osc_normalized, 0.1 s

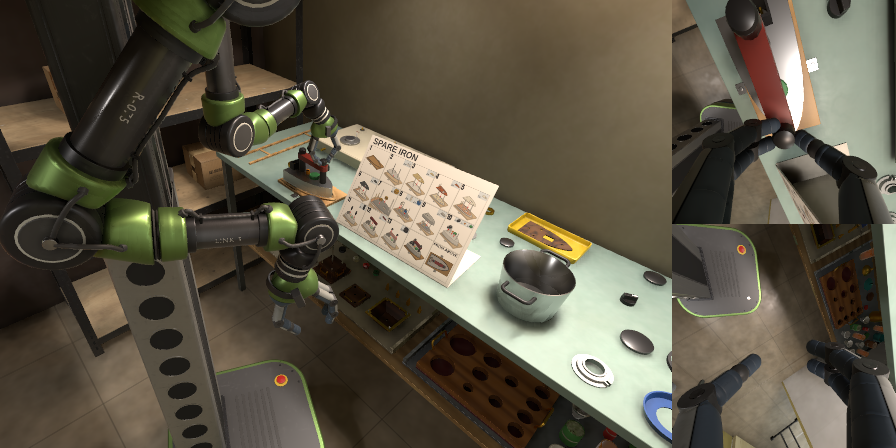R 161 -217 152, 31 1 -95, 95 4 31, 49, tips 0 -34 146, 12 32 147, -12 32 147. L 388 452 145, -1 1 -100, 100 3 -1, 16, tips 0 19 144, 12 -13 145, -12 -16 146. Base. Camera 13 -731 775, 28 76 -59, 95 -31 4

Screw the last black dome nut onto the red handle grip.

[0.000, 0.000, 0.000, 0.000, 0.000, 0.000, 0.21, 0.000, 0.000, 0.000, 0.000, 0.000, 0.000, 0.000, 0.000, 0.000, 0.000, 0.000, 0.000, -0.003, -0.011, -0.323, 0.99, 0.000, -0.009, -0.002, 0.000, 0.000, 0.000, 0.000, 0.000, 0.000, 0.000, 0.000, 0.000]
